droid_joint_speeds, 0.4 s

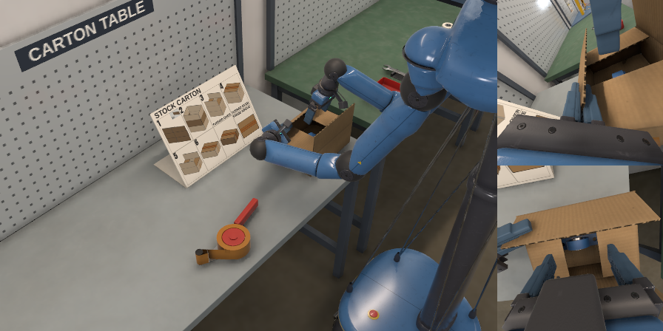R joints -31 20 102 -8 -107 28, 524 19 177, 27 0 -96, 0 -100 0, 90. L joints 13 19 68 75 -88 43, 586 111 144, 23 -94 -26, -74 0 -67, 7. Torso joints 763. Base. Camera -327 1316 1348, 50 -54 -68, -75 -66 -2

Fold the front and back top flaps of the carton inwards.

[-0.40, -0.35, 0.81, -0.44, -0.09, 0.13, 0.22, 0.01, -0.04, 0.01, 0.04, 0.04, -0.21, 1.00, 0.000, 0.000, 0.000, 0.000]
